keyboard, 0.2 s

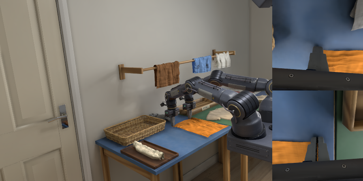R 372 617 1782, 0 100 0, 77 0 64, 3. L 218 617 1652, 0 100 0, 77 0 64, 0. Base. Camera 631, -2 20 98, 100 9 0

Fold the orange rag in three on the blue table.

R> a1 s1 z3 L> d1 w1 z2
